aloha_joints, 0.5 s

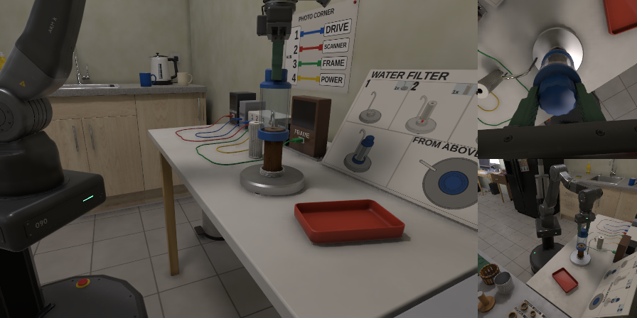R joints -23 39 52 0 89 -167, 628 174 1025, -1 0 -100, 17 -98 0, 46. Torso joints 358. Camera 737 -453 1033, -28 91 -31, 95 30 1
[-0.406, 0.678, 0.909, 0.003, 1.559, -2.909, 0.42, 0.358]

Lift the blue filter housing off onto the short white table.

[-0.423, 0.838, 0.525, 0.006, 1.783, -2.280, 0.30, 0.358]
